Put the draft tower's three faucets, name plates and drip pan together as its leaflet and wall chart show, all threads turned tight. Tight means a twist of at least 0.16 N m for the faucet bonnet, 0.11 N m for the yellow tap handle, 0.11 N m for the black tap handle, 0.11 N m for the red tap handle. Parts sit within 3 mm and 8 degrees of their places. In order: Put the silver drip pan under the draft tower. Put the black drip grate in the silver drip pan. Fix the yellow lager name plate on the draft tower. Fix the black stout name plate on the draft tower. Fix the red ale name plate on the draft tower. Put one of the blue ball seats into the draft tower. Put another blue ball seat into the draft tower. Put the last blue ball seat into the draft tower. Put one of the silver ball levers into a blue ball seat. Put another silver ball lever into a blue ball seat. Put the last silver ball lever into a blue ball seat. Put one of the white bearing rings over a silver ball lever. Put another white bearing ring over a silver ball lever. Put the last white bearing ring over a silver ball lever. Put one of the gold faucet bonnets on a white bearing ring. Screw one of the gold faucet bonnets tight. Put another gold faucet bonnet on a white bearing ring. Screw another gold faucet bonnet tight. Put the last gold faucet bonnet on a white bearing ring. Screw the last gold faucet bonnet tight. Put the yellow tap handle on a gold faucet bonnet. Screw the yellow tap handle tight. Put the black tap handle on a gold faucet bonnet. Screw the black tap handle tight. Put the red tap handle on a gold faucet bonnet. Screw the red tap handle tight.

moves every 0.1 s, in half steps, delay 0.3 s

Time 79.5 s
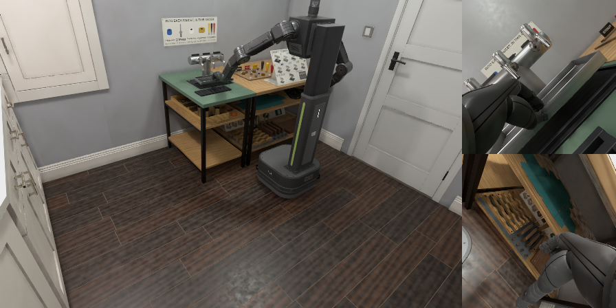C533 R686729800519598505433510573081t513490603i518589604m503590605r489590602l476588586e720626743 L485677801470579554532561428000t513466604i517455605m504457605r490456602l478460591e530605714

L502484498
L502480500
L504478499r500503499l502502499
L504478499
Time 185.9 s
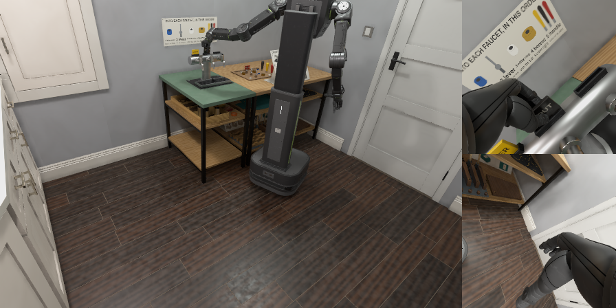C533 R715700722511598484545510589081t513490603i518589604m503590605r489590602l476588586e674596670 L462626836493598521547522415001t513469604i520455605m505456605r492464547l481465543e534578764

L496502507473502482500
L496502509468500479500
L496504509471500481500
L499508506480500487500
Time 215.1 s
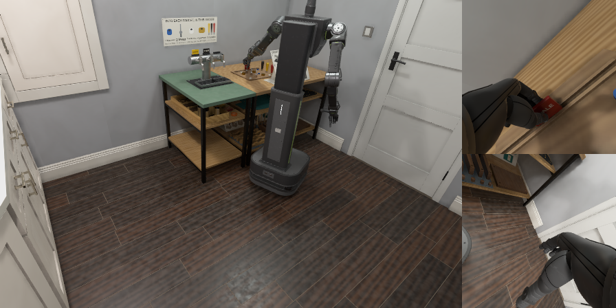C533 R715730722511598484545510589081t513490603i518589604m503590605r489590602l476588586e674626670 L556679920500600500557500418001t513467605i521454606m506453605r492466548l482465543e572615827

hold
hold
hold
R500496498 L502494498
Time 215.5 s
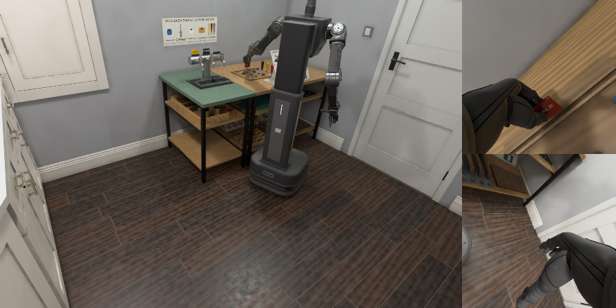C533 R715730722511598484545510589081t513490603i518589604m503590605r489590602l476588586e674626670 L556673920500600500557500418001t513467605i521454606m506453605r491465547l482465543e570615826

R500486498e498486500 L500484498e498484502
R500470498e500470500 L500468498e498468502
R500454498e500454500 L500450498e498452502
R500440498e499444496 L500436498e496446499
R500434498e497440493 L500430498e494444499
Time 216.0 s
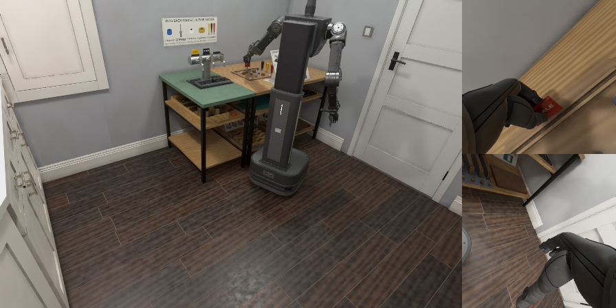C533 R715727722511598484545510589081t513490603i518589604m503590605r490590602l476588586e674624670 L556671920500600500557500418001t513467605i521454606m506453605r491465547l482465543e569613826

R500438498e499442496 L500436498e496444499
R500442498e498444498 L500440498e498446500
R500446498e500446500 L500444498e500448500
R500450498e500448502 L500446498e502448500
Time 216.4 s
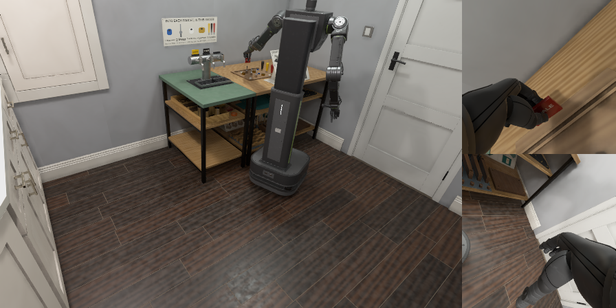C533 R715718722511598484545510589081t513490603i518589604m503590605r489590602l476588586e674617670 L556661920500600500557500418001t513467605i521454606m506453605r491465547l482465543e569606826

R500448498e500448500 L501446496e500448500
R500448498e500448500 L503446497e500448500
R500450498e502448500 L501448496e500448500
R500458498e503452507 L500454498e503446503
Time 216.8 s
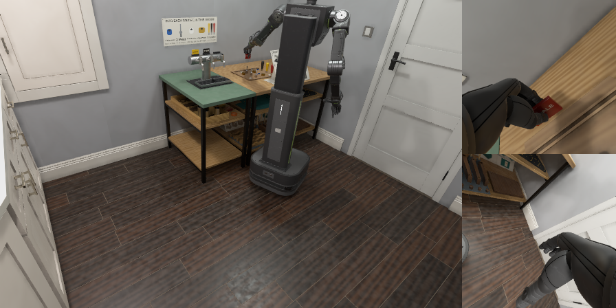C533 R715709722511598484545510589081t513490603i518589604m503590605r489590602l476588586e674607669 L556652920500600500557500418001t513467605i521454606m506453605r491465547l482465543e569597826

R500472500e502464509 L500468498e505456503
R500486500
hold
hold
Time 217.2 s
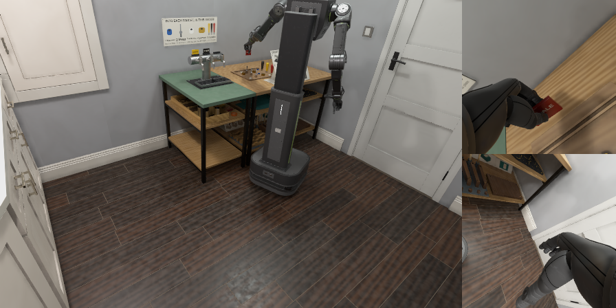C533 R715701722511598484545510589081t513490603i518589604m503590605r490590602l476588586e674599670 L556644920500600500557500418001t513467605i521454606m506453605r491465547l482465543e569588826

hold
L482488480502498502500
L463478461503498503500
L439466440505498503500
L424458424505500503500
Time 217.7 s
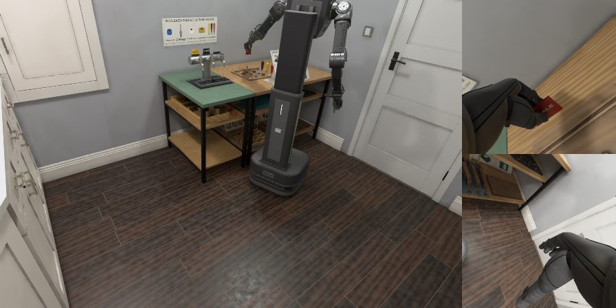C533 R715700722511598484545510589081t513490603i518589604m503590605r489590602l476588586e674596671 L556643920501600500557500418001t513467605i521454606m506453605r491465547l482465543e569585826

L413452413505500505500
L408450408505500505500
L406452406505498505500
L406452408
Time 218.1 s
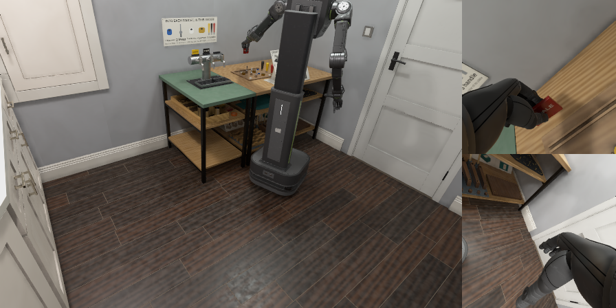C533 R715700722511598484545510589081t513490603i518589604m503590605r489590602l476588586e674596670 L547639912499600502558503419001t513467605i521454606m506453605r491465547l482465543e559588816

L404452405505498505500
L404454405505498505500
L402456405507498506500e456480402
L402458405507498506500t504480492i497511496m499510495r500499500
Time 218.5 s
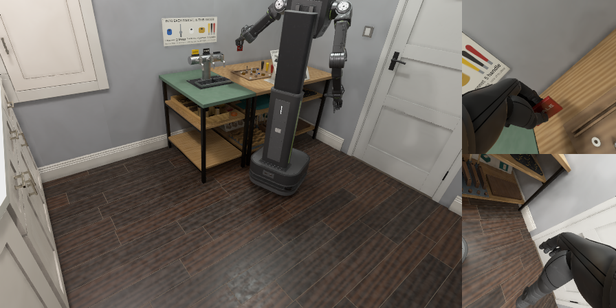C533 R715700722511598484545510589081t513490603i518589604m503590605r489590602l476588586e674596670 L532631897496600506558507419001t513467605i521454606m506453605r491465547l482465543e546587799

L402460405507498508500
L404462405508498508500
L404468405510498510500
L406476406510498510500
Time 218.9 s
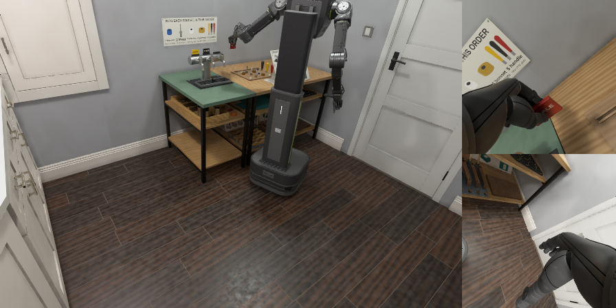C533 R715700722511598484545510589081t513490603i518589604m503590605r489590602l476588586e674596670 L513623879493599510559512420001t513467605i520454606m506453605r491464547l482465543e537583778

L413486411510496508500
L421496421507496506500
L434504434505498505500e496480452
L446510447505498505500e496482462
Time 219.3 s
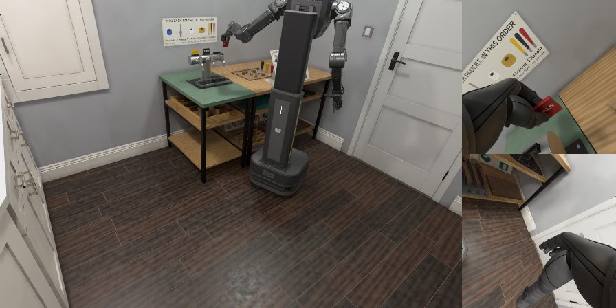C533 R715700722511598484545510589081t513490603i518589604m503590605r489590602l476588586e674596670 L499618865489598515559519421001t513467605i520454606m506453605r491464547l482465543e536581767

R502500500 L461516461e500490473
L475518472
L487512485502500502500
hold
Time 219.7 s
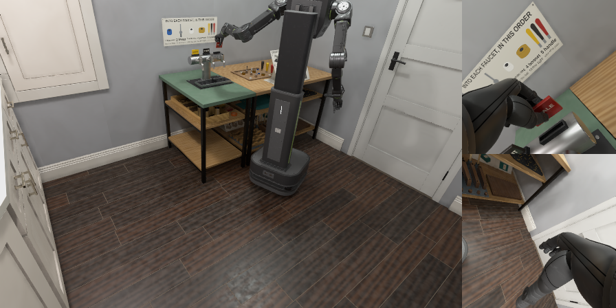C533 R715700721511598484545510589081t513490603i518589604m503590605r489590602l476588586e674596671 L486618853486597519559523423001t513467605i520454606m506453605r491464547l482465543e535578758

hold
L504500501
hold
hold
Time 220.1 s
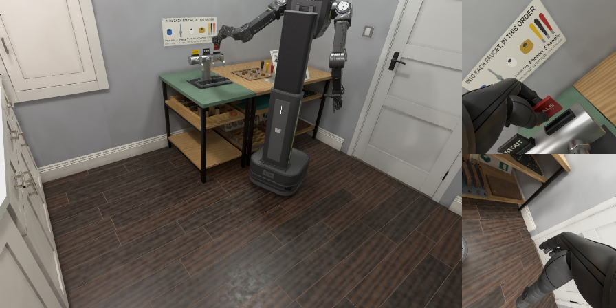C533 R715700721511598484545510589081t513490603i518589604m503590605r489590602l476588586e674596670 L482621850484597520559525423001t513467605i520454606m506453605r491464547l482465543e536578756

L502506500
L502514502500502498500
L501520504
L503520505503504497500
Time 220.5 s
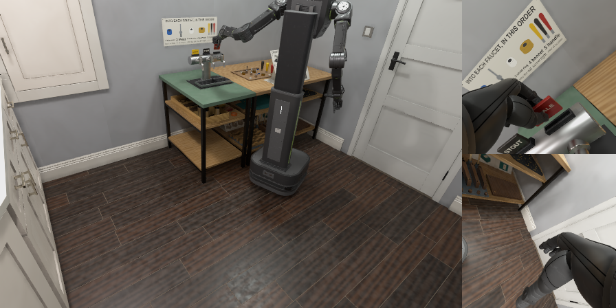C533 R715700721511598484545510589081t513490603i518589604m503590605r489590602l476588586e674596670 L483621850484597520559525423001t513467605i520454606m506453605r491464547l482465543e536578756

L503518503
L502514500
hold
hold
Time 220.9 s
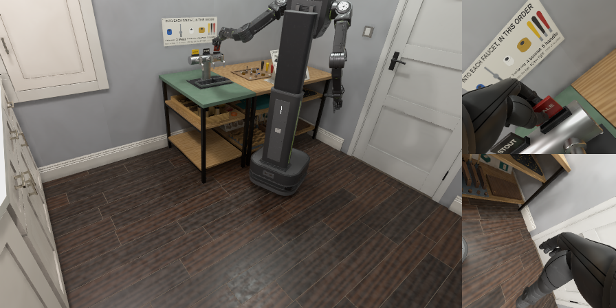C533 R715700722511598484545510589081t513490603i518589604m503590605r489590602l476588586e674596670 L483625850486597521558525422001t513467605i520454606m506453605r491464547l482465543e536578757

L504500501
hold
hold
hold
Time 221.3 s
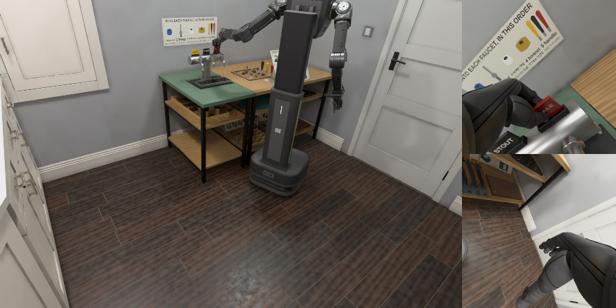C533 R715700721511598484545510589081t513490603i518589604m503590605r489590602l476588586e674596670 L483626850487597521558525422001t513467605i520454606m506453605r491464547l482465543e536579757

L504502501500502498500
hold
L504502499501504496500
L506504501
L506504501499502496500
L504502501499500496500e501504504
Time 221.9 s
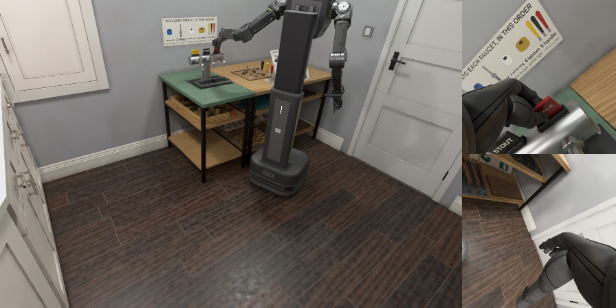C533 R715700721511598484545510589081t513490603i518589604m503590605r489590602l476588586e674596670 L483626850487597522558525422001t513467605i520454606m506453605r491464547l482465543e535578757

L502500500497500495500e503506507
L502500500495500493500e502508511
L501500504488500489500
L499500506481500486500e484490533
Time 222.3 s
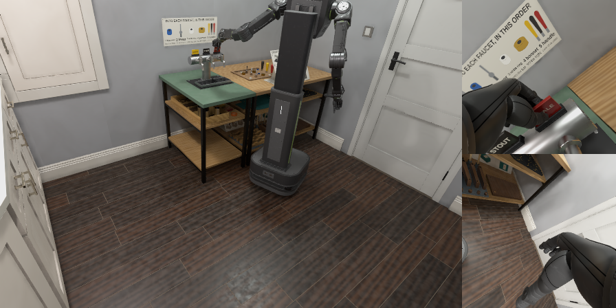C533 R715700722511598484545510589081t513490603i518589604m503590605r489590602l476588586e674596670 L483627850490597522557524421001t513467605i520454606m506454605r491464547l482465543e535577757

L496500509475500482500e483488548
L496502509474500480500e483486551
L498502508481502486500
L501502504
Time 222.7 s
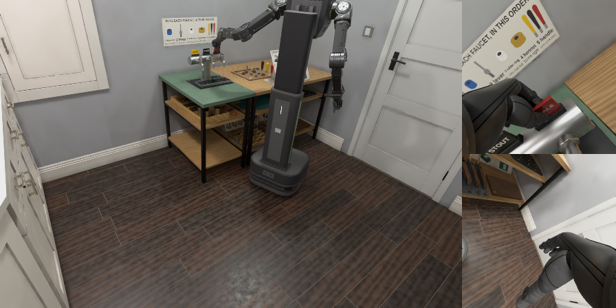C533 R715700721511598484545510589081t513490603i518589604m503590605r489590602l476588586e674596670 L483627850496599516558516420001t513467605i520454606m506454605r491464547l482465543e534577760

L502504502
L502504500
hold
hold
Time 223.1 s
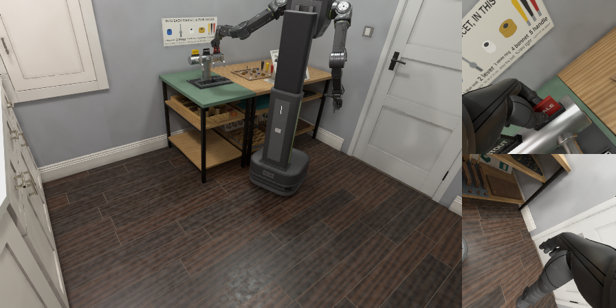C533 R715700722511598484545510589081t513490603i518589604m503590605r489590602l476588586e674596670 L482628851505600505559501419001t513467605i520454606m506454605r491464547l482465543e532575767

hold
Lt501489497i499506498m499505498
Lt500499500i500499500m500501500
Lt500501500m500499500
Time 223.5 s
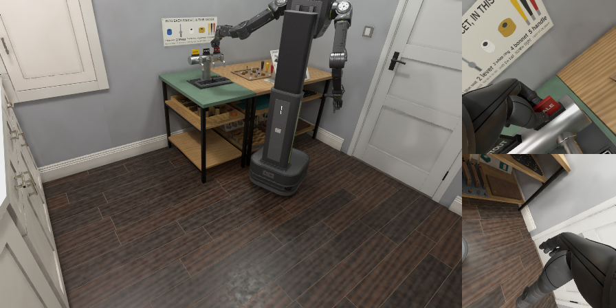C533 R715700721511598484545510589081t513490603i518589604m503590605r489590602l476588586e674596670 L482628851505600504558501419001t513467605i520454606m506454605r491464547l482465543e532576767

Lt500501500i500498500m500498500
Lt500501500i500498500m500498500
Lt500502500i500497500m500497500
Lt500508499i499492500m500492500r500502502l500501503
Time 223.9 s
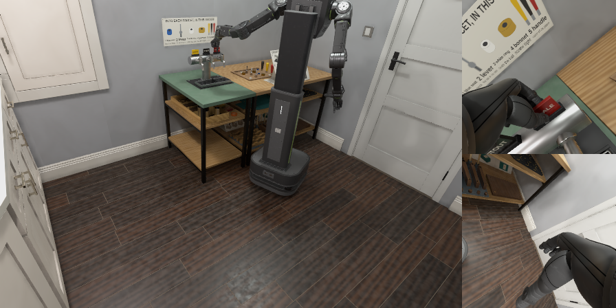C533 R715700721511598484545510589081t513490603i518589604m503590605r489590602l476588586e674596670 L482629851505600504558501419004t513469605i520453606m506453605r491464547l482465543e532576767

Lt500509499i499492499m500492500r500502503
Lt500506499i500494499m499495500r500501505l500501505
hold
Lr500500502
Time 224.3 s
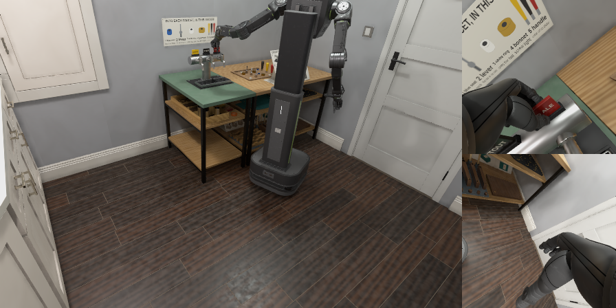C533 R715700722511598484545510589081t513490603i518589604m503590605r489590602l476588586e674596670 L482629851505600504558501419014t513474605i520447606m506447605r491465548l482466544e532576767

Lr500500502l500500501
Ll500500501
Lr500500502
L504490501r500500502l501500501
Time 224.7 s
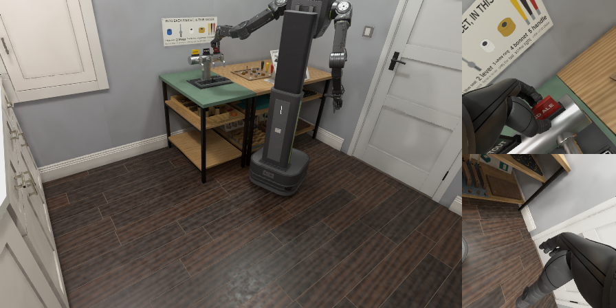C533 R715700722511598484545510589081t513490603i518589604m503590605r489590602l476588586e674596670 L482629851505600504558501419022t513478604i520443605m505444605r491466552l481466548e532576767

L502472500r500500502
L502454500
L502442500r500501501l500501501e499496496
L504450499e502504498
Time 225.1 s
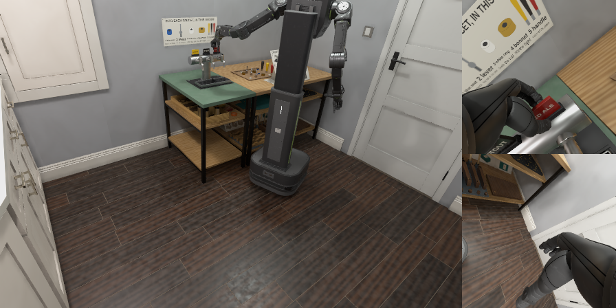C533 R715700722511598484545510589081t513490603i518589604m503590605r489590602l476588586e674596670 L482628851505600504558501419022t513478604i520443605m505444605r491466555l482467549e532576767

L504468499e504508501
hold
hold
hold
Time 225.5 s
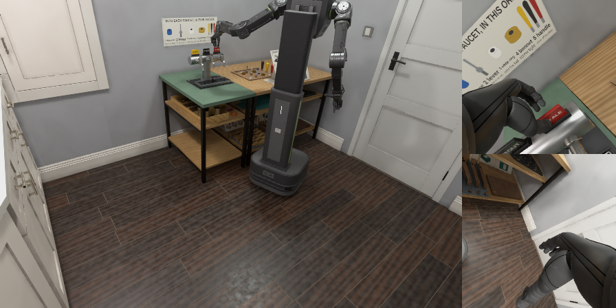C533 R715700721511598484545510589081t513490603i518589604m503590605r489590602l476588586e674596670 L482620851505600504558501419022t513478604i520443605m505444605r492467556l482467550e531574766

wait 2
L504498501
hold
L505498503
hold
L504498501
hold
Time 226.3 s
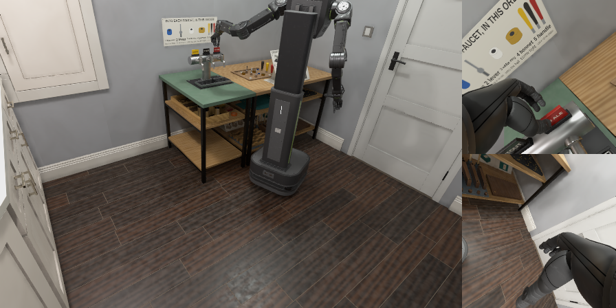C533 R715700722511598484545510589081t513490603i518589604m503590605r489590602l476588586e674596670 L482619851505600504558501419022t513478604i520443605m505444605r492467556l482468550e531575766

hold
Lt500501500i500499500
Lt500508502i499491502m499507495
Lt499519502i497479502m499516481
Lt500527499i495474499m500517469
Lt500524497i494478496m501510468
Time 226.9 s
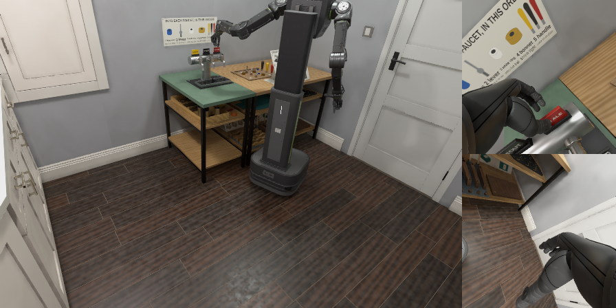C533 R715700722511598484545510589081t513490603i518589604m503590605r490590602l476588586e674596670 L482619852505600504558501419023t513479604i520442605m505444605r492467556l482468550e531575766

Lm501504477
Lm500501490
Lm500501495
Lm500500498
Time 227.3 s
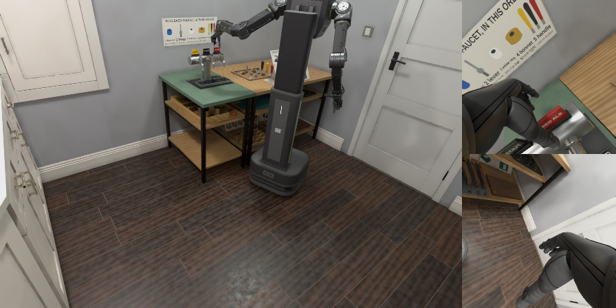C533 R715700722511598484545510589081t513490603i518589604m503590605r490590602l476588586e674596670 L482619851505600504558501419056t512506604i514414605m505462570r492467556l482468550e531575766

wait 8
L511496505500508502500t500493501i499508501
L526498510500518502500t500490499i499514494
L556506523499528504500t500487493i500516488
L589516534499534504500t500487487i500512487
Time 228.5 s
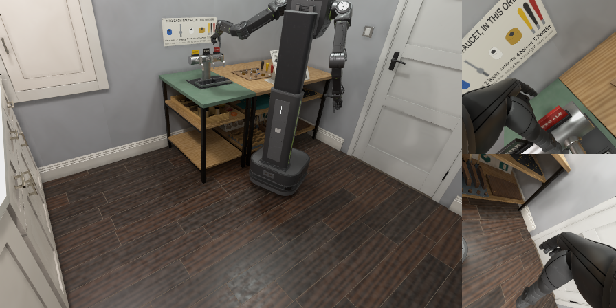C533 R715700722511598484545510589081t513490603i518589604m503590605r489590602l476588586e674596670 L483619852505600504558501418058t513509604i513413604m505463562r492467556l482468550e531575766

L613524545499534504500t500490488i501510493
L626528550500530502500t501489493i501509498
L630532553500526502500i501505500
L632532553500522502500t500496499i500503500
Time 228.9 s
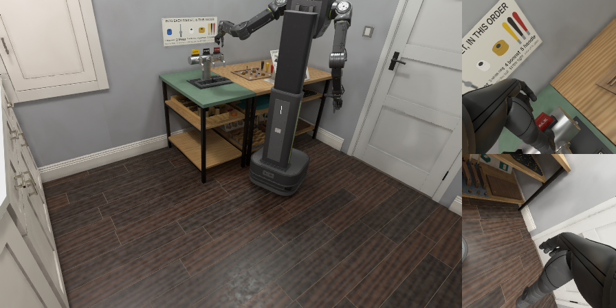C533 R715700721511598484545510589081t513490603i518589604m503590605r489590602l476588586e674596670 L492621856503600503545501411033t513493595i513431592m505463562r492467556l482468550e532576766

L632532553500520500500t500497500
L632532551500520500500t500498500i500501500
L630534551502518500500t500501500i500501500
L630534551502516500500t500499499i501504499m500500499r500500499l501500499
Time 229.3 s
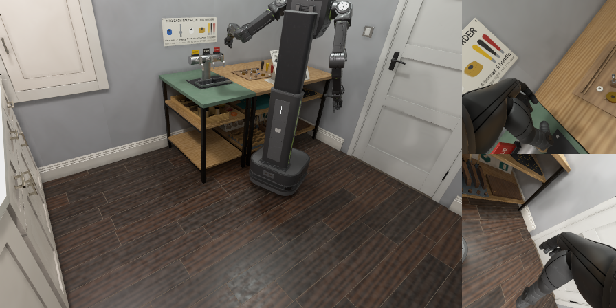C533 R715700722511598484545510589081t513490603i518589604m503590605r489590602l476588586e674596670 L513626865502600502531502405022t513485591i514438592m505463562r492467556l482468550e535580768

L630534553500516500500t500499500i500501500m500501500l501500500
L630532553500514500500i500499500m500500501
L630532553500514502500m500500501
L628534551502514500500
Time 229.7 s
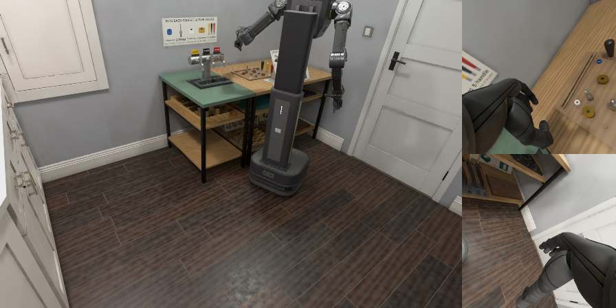C533 R715700722511598484545510589081t513490603i518589604m503590605r489590602l476588586e674596670 L535632873501600502521502402019t513483590i514441591m505463562r492467555l482468550e539586774

L626532550502514500500
L621532547500512500500
L611528545500512500500
L600526540500512500500
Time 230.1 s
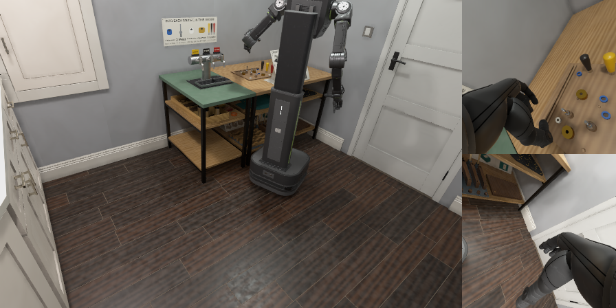C533 R715700722511598484545510589081t513490603i518589604m503590605r489590602l476588586e674596670 L556638883500600502513502401019t513482591i514439591m505463563r492467555l482468550e546592783

L585522533502512500500
L568518525502512500500
L544510516
L521504507
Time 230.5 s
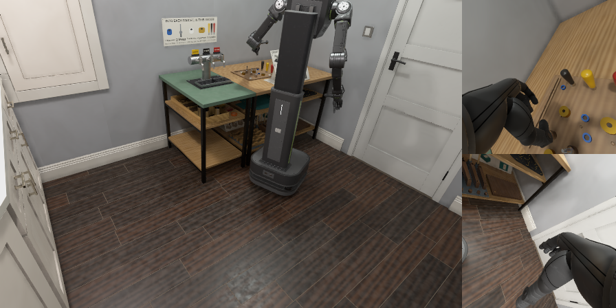C533 R715700722511598484545510589081t513490603i518589604m503590605r489590602l476588586e674596670 L577644891500600502505502400019t513482591i514439591m505463563r492467555l482468550e557598795

hold
L502498498500500500500
hold
hold
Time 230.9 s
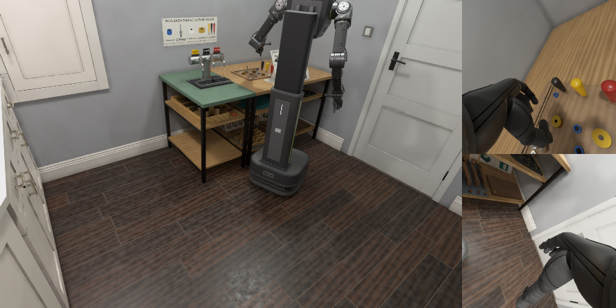C533 R715700722511598484545510589081t513490603i518589604m503590605r489590602l476588586e674596670 L582645893500600502502502400019t513482591i514439591m505463563r492467555l482468550e560598797

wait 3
L498500498
hold
L498500498
hold
hold
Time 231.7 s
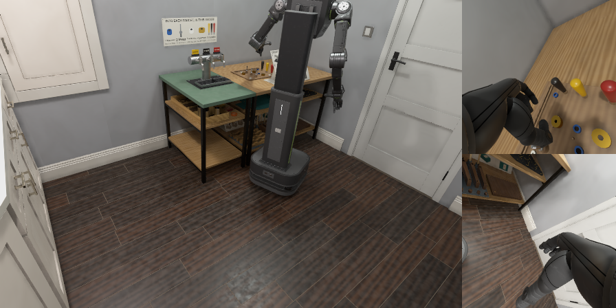C533 R715700722511598484545510589081t513490603i518589604m503590605r489590602l476588586e674596670 L582645893500600502502502400019t513482591i514439591m505463563r492467555l482468550e560598797

hold
R500510498e500510500 L500508500e496508501
R500526498e500526500 L500524500e496524501
R500546500e500544502 L500544498e498540502
R500558500e501554504 L500558498e502552500
R500562500e503558507 L500562498e502556498
